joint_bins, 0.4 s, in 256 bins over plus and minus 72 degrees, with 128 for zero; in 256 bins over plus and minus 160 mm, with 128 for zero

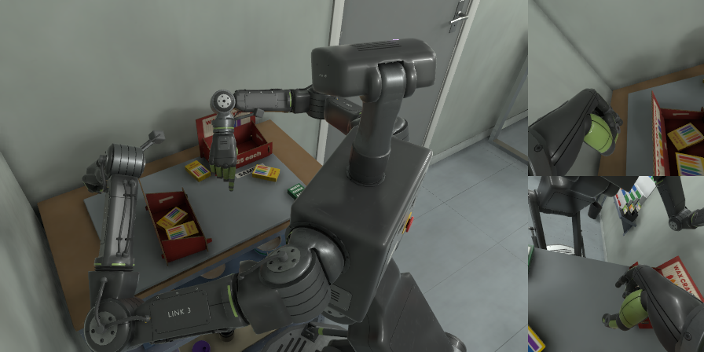R joints 71 40 -71 87 113 -89 -77, 435 -138 98, -4 0 -100, -55 84 2, 39, tips 15 10 125, 14 83 125, 6 44 74, -10 40 66, -22 39 60. L joints 64 36 -43 108 45 -91 47, 558 150 227, 13 -13 -98, -99 5 -14, 0, tips 21 -44 80, 17 -47 124, 6 -44 74, -10 -40 66, -22 -38 60. Torso joints 404. Base. Camera -108 555 902, 39 -63 -67, -85 -53 0

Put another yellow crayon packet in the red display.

122 151 134 130 132 125 129 103 128 128 128 128 128 128 128 128 128 128 128 128 128 128 128 128 128 128 128 128 128 128 0 128 128 128 128 128 128 128 128 128 128 128 128 128 128 128 128 128 128 128
